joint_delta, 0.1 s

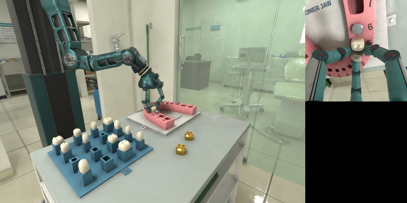R joints -23 5 95 13 -59 164, 442 187 61, 2 6 -100, -79 -61 -5, 26, tips 0 -21 152, 20 12 152, -18 10 152. Torso joints 825. Base. Camera 875 -359 321, -58 75 -32, 79 61 -2

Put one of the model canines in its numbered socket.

R500500500500500500502t500500500i501501501m498500501 B500500500
